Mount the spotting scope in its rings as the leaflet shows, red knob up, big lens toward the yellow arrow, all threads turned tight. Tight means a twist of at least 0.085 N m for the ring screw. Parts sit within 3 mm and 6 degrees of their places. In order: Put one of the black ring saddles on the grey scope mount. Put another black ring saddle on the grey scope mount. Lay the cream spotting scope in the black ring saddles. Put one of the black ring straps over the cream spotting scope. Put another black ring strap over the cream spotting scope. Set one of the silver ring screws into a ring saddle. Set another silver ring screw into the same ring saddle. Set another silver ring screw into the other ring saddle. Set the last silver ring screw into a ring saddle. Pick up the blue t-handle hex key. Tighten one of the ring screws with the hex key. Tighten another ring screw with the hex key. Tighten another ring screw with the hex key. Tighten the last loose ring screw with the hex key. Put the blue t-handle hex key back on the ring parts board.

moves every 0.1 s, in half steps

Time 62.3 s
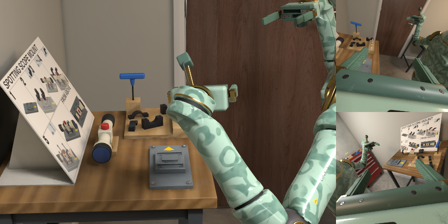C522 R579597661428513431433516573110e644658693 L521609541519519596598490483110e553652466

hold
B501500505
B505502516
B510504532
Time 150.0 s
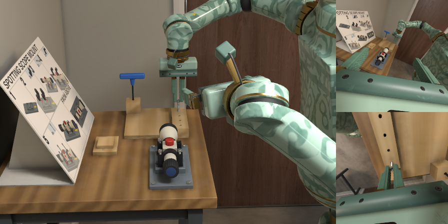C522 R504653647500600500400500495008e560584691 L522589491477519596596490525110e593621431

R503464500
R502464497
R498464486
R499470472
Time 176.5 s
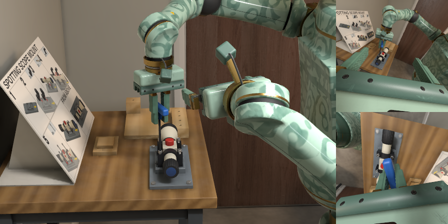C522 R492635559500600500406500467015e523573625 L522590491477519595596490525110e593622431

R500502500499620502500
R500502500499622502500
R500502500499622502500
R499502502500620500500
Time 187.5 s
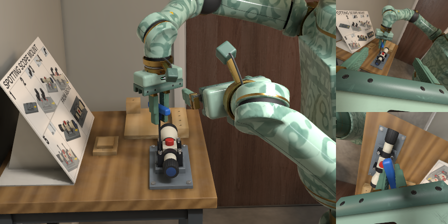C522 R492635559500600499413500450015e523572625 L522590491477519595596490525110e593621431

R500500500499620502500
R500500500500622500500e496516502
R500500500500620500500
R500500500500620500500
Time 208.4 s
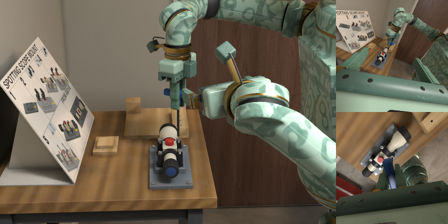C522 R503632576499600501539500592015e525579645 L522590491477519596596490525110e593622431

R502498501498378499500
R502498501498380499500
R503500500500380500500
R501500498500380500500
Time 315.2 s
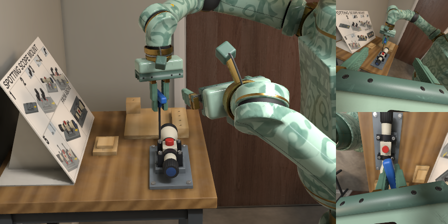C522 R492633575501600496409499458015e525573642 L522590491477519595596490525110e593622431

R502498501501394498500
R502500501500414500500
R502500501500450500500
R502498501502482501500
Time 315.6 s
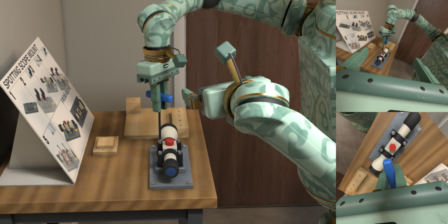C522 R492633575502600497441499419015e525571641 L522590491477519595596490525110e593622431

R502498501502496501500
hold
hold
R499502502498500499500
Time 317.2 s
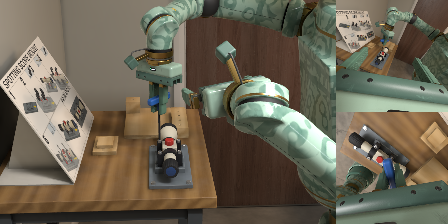C522 R491635576497600497428500570015e524578643 L522590491477519595596490525110e593622431

R499502502500622500500
R500502503500622500500
R500502503500620500500
R500502503500620500500
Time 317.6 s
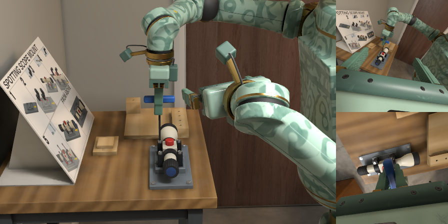C522 R491635576496600500509500600015e523581642 L522590491477519595596490525110e593622431

R500502503500620500500
R502502501500622500500
R503502502500622500500
R503500502499622502500
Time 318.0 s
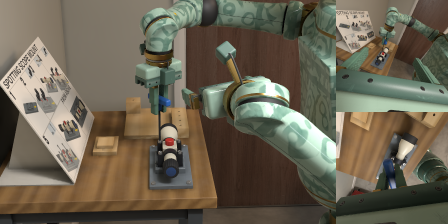C522 R491635576498600503583500555015e523584640 L522590491477519595596490525110e593622431

R502500501497620500500e496532495
R502500501498610499500
R503502500498594499500
R503502500500556500500
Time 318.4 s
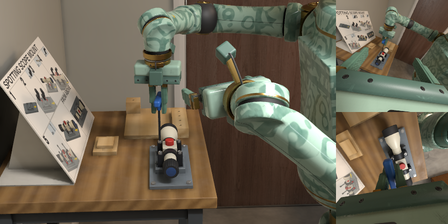C522 R492635577501600503599500484015e522589640 L522590491477519595596490525110e593622431

R501500498500520500500
hold
hold
R502492501499488502500
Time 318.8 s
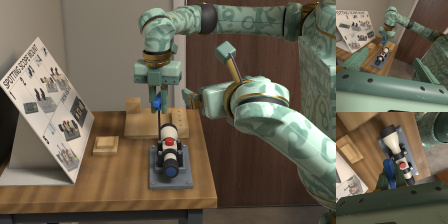C522 R492635577501600504598500481015e522590639 L522590491477519595596490525110e593622431

R502486501499472502500
R500484500500450500500
R500492500502428501500
R498496499500404500500
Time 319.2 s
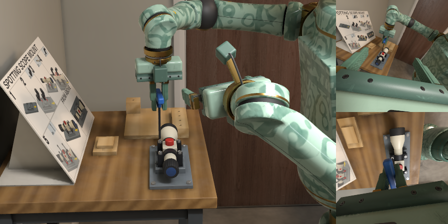C522 R492633576499600504597500524015e522586640 L522590491477519596596490525110e593622431

R498498499500388500500
R498498499500380500500
R498498499500380500500
R498498499500380500500
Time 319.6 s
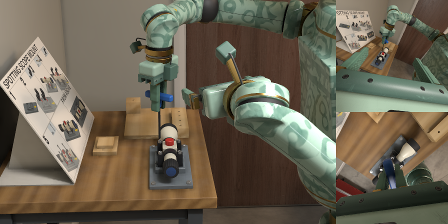C522 R491633576496600502544500590015e523581641 L522590491477519596596490525110e593622431

R501500498500380500500
R502498497500378500500
R502498497500378500500
R501498498500380500500
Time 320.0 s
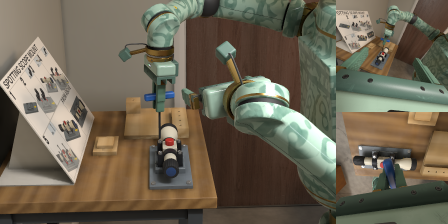C522 R491633575496600499457500590015e524577642 L522590491477519596596490525110e593622431

R503500500500380500500
R503500500500380500500e502492501
R503498500500380500500
R503498500500380500500
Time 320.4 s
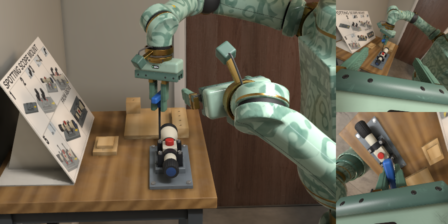C522 R492633575498600496403499523015e525575642 L522590491477519595596490525110e593622431

R503498500500378500500
R504500501501378498500
R504500501501382498500
R504500501500396500500
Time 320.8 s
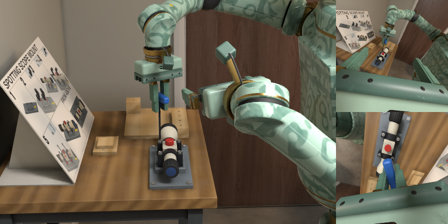C522 R492633575502600497420499440015e525572641 L522590491477519596596490525110e593622431

R503498502500414500500
R502498501500448500500
R500498500
hold
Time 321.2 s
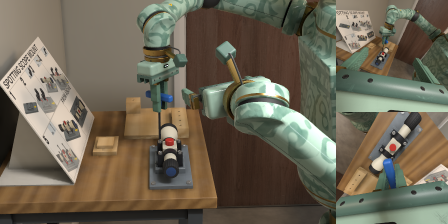C522 R492633575502600497442499419015e525571640 L522590491477519596596490525110e593622431

hold
R502500501500500500500
R500504503
R500504503
R502504501
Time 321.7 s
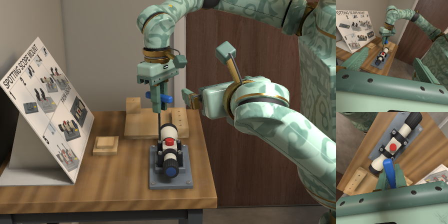C522 R492634576503600497442499418015e525571641 L522590491477519595596490525110e593622431

R502504501500502500500
R500506500500510500500
R500506500500542500500
R498504499500580500500
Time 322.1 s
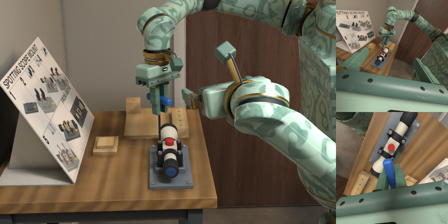C522 R492635575502600497426499433015e525573641 L522590491477519595596490525110e593622431

R498500499500606500500
R498500499500616500500e498518509
R497500500499620502500
R499500502499620502500
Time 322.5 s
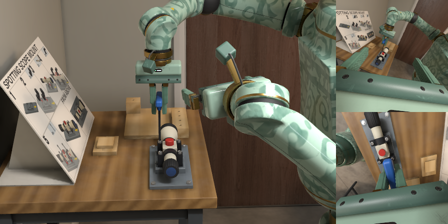C522 R492635575499600496401500511015e524576642 L522590491477519595596490525110e593622431

R499500502500622500500
R499500502500622500500
R499500502500622500500
R499500502500620500500
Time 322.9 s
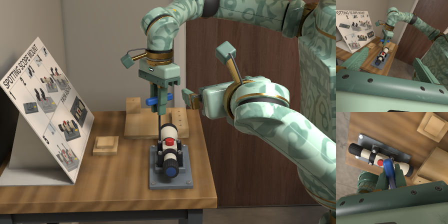C522 R491635576496600498447500585015e524578643 L522590491477519595596490525110e593622431

R500500503500620500500
R500500503500622500500
R500500503500622500500e497526498
R500500503500622500500
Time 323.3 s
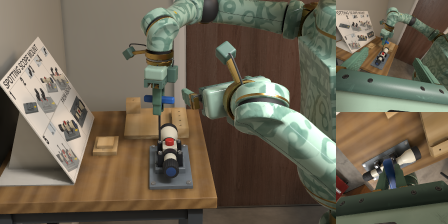C522 R491635576496600501533500594015e523582642 L522590491477519595596490525110e593622431

R502500504500620500500
R503500502499620502500
R503500502499620502500
R502500501500620500500
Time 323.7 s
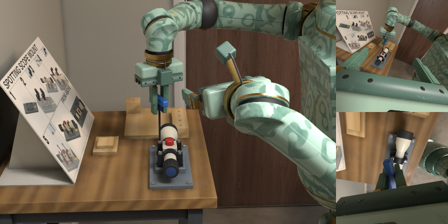C522 R492636577498600503594500534015e523586641 L522590491477519596596490525110e593622431

R502500501498612499500
R503500500500602500500
R503500500499584502500
R503500500499564502500
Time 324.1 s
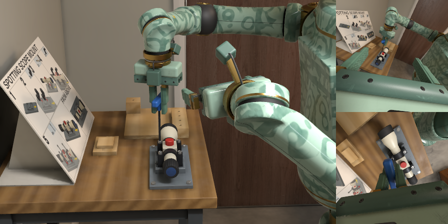C522 R492636577501600503595500467015e522590640 L522590491477519596596490525110e593622431

R500500500500548500500
R500500500500534500500
R500500500500520500500
hold
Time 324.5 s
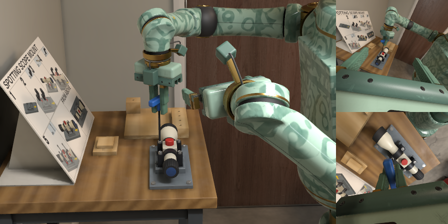C522 R492636577502600503586500449015e522592640 L522590491477519595596490525110e593622431

hold
R500500500500490500500
R500498500500478500500
R502490501502480501500
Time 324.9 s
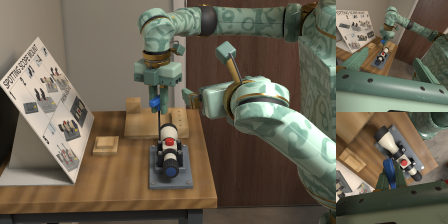C522 R492635577502600503591500458015e522591639 L522590491477519595596490525110e593622431

R502484501502488501500
R502480501
R501480506500496500500
R496478519498486499500
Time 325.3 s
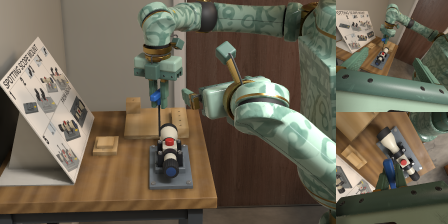C522 R492631578501600504593500463015e522588640 L522590491477519596596490525110e593622431

R491478536498474499500
R484482558498460499500
R479486576499448502500
R476494589498440499500
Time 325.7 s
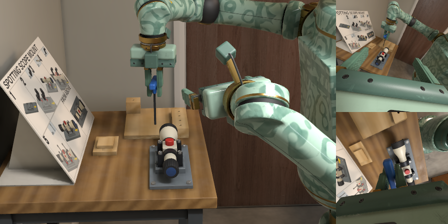C522 R488628591500600503600500494015e525584649 L522590491477519596596490525110e593622431

R473498597498434499500
R472502599500430500500
R472502599499430502500
R472502599500430500500
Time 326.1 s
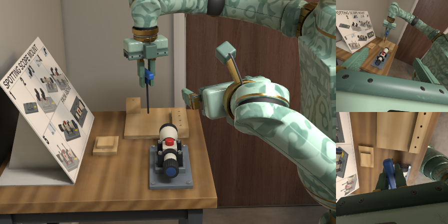C522 R482629612499600501590500544015e531581662 L522590491477519596596490525110e593622431

R471500600500430500500
R471502600500430503500
R474502600500430503500
R474502600502430501500
